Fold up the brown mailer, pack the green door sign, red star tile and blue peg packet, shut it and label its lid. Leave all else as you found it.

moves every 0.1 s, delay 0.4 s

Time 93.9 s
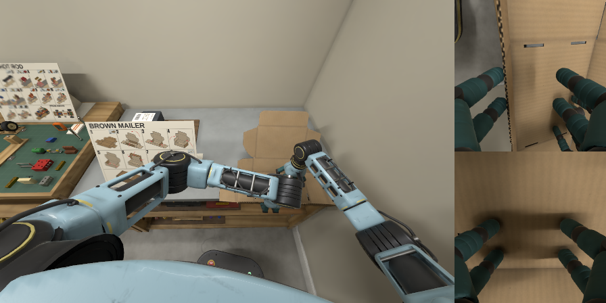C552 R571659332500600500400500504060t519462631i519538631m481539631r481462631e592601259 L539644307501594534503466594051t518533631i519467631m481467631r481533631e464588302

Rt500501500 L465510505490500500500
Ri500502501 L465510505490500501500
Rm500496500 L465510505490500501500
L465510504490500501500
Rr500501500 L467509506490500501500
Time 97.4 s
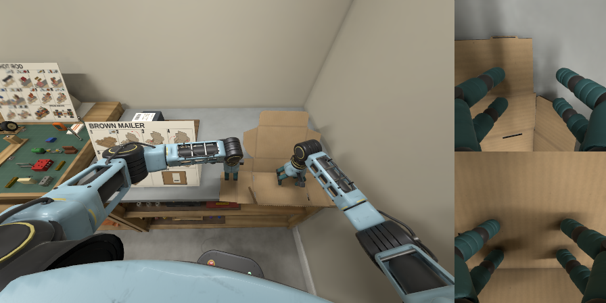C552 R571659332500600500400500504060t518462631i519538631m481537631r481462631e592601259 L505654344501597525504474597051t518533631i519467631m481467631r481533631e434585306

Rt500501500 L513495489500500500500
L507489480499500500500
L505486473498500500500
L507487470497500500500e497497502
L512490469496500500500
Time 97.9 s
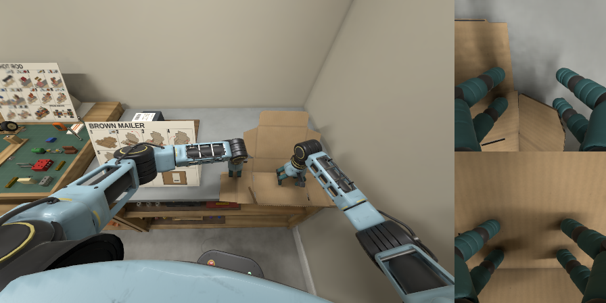C552 R571659332500600500400500504060t518462631i519538631m481537631r481462631e592601259 L511656348502595531504469595051t518533631i519467631m481467631r481533631e440586306

Rm500502501 L517493471495500500500r500498499
Ri500501501 L521496473495500498500
L525498476495500495500
L528500480495501491500
L530501486495501489500
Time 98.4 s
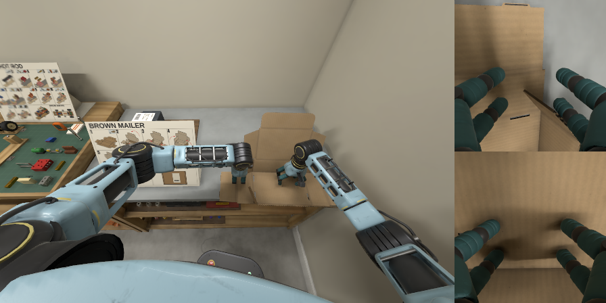C552 R571659332500600500400500504060t519462631i519538631m481537631r481462631e592601259 L514651336502596528503472596051t518533631i519467631m481467631r481534631e439586307

Rm500503500 L532502494497501490500
Ri500501500 L533503501498500492500r500498500
L532504509500500495500
Rt500500501r500500501 L529504514500500497500r500499501
L519502512
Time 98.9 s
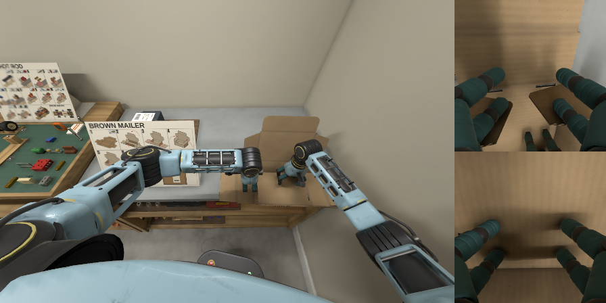C552 R571659332500600500400500504060t519462631i519538631m481537631r481462631e592601259 L526650327512597520501479598051t518533631i519467631m481467631r481533631e444588305

Rm500503501 L509499506
L501486501r500501500
Rm500504501 L497473499r500501500
L496464498
L496462497r500501500
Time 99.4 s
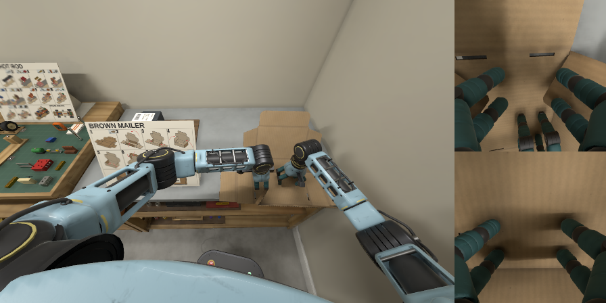C552 R571659332500600500400500504060t519462631i519539631m481537631r481462631e591601259 L538651330518597519500481598051t518533631i519467631m481467631r481532631e454589304

Ri500500501 L497461497
L497463497r500501500
Rt500499500r500499500 L498474499
L498488500
Rm500505501
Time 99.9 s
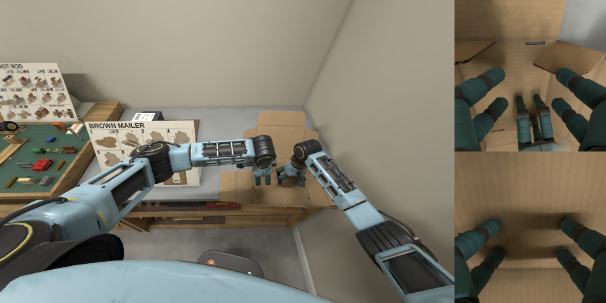C552 R571659332500600500400500504060t519462631i519538631m481537631r481462631e592601259 L537638329518596520500480598051t518533631i519467631m481467631r481532631e452585307

hold
hold
Rm500506500 L483501489501500503500t500510500i500490500m500490500r500510500
L465502478501500507500
L452503470502500509500
Rr500499500 L449503468502500510500
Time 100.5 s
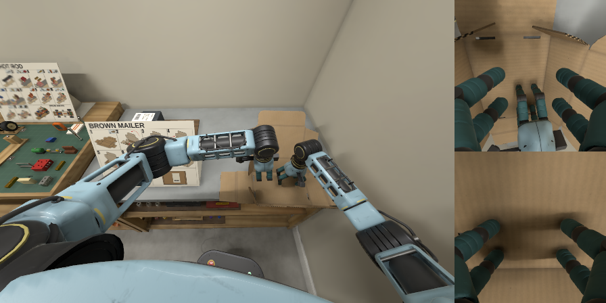C552 R571659332500600500400500504060t519462631i519538631m481537631r481462631e592601259 L536630328518596520500480598051t518533631i519467631m481467631r481533631e450582309

L450505466502500510500
L454509464503500509500
Rm500503500 L467521462507500507500
L482533459512500504500
L494542456515499502500
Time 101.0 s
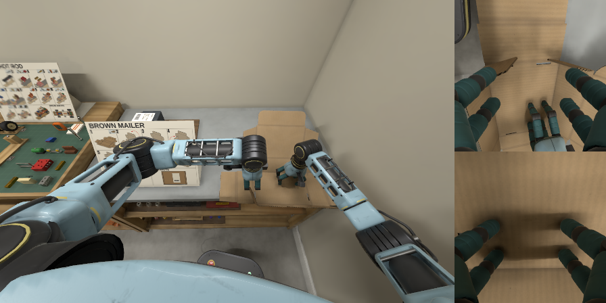C552 R571659332500600500400500504060t519462631i519538631m481539631r481462631e592601259 L521630320510597523502477597069t518543631i519458631m481458631r481542631e440583308

L499545456516499501500
Rm500502501 L501547459516500500500
L502550466517500499500
L504553480519500497500
Rm500501501r500500501 L505556494520500496500
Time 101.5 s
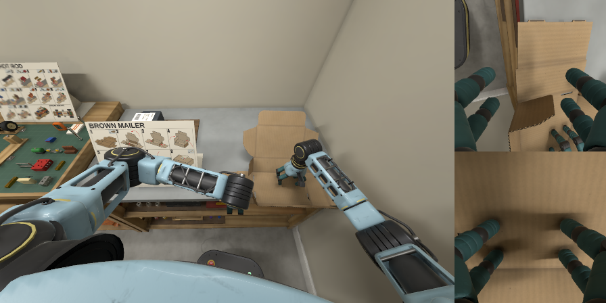C552 R571659332500600500400500504060t519462631i519538631m481539631r481462631e592601259 L508640303502593536504464593070t518543631i519457631m481457631r481543631e434588304

Rm500501500 L505557505520500496500
Rm500501500 L505555511519500496500
Rm500499500 L504538515513501497500
Rt500500501 L502519518
L500505521
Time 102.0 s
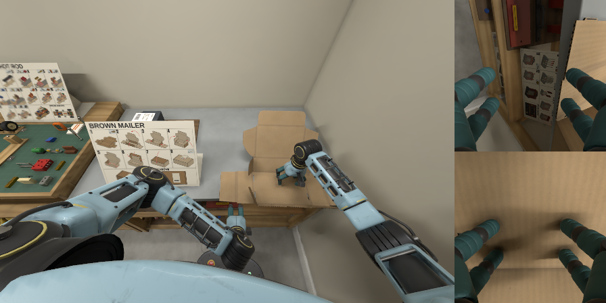C552 R571659332500600500400500504060t519462631i519538631m481540631r481462631e592601259 L509663291503579561502439579070t518543631i519457631m481457631r481543631e444601296

L500499521499500499500
Ri500502500r500501500 L500492515499500497500
Rm500499500 L500484507499500493500e490490511
Rt500501500 L502478503499500489500
Rm500498500 L504477503497500485500r500503500
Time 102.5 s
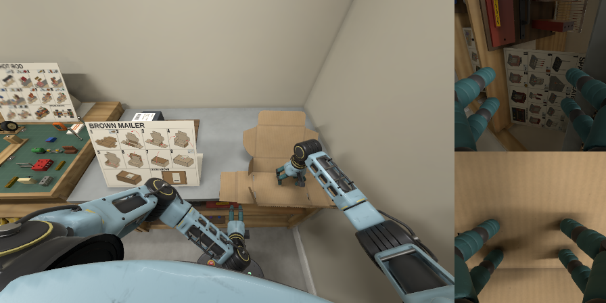C552 R571659332500600500400500504060t519462631i519538631m481539631r481461631e592601259 L510677297506566574499425567070t518543631i519457631m481457631r481543631e449605290

L507477503496500483500r500505500
Rm500497500 L509477503494501482500r500507499
Ri500501501 L511478503492502482500r500508499
Rm500496500 L513479504490503483500r500509499
L514480505489504484500r500509499
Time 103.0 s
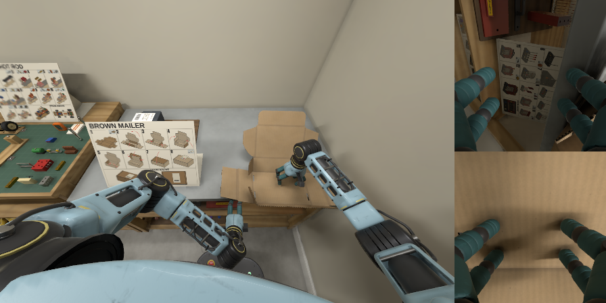C552 R571660332500600500400500504060t519462631i519538631m481540631r481462631e591601259 L511671300515567573491428568070t518543631i519457631m481457631r481538631e443601295

L514480506489505485500
L513479507490506486500r500506500
Rm500496500 L513479507491505486500r500504500
L514480505494504485500r500502500
Rr500502500 L516482503497502485500r500501500
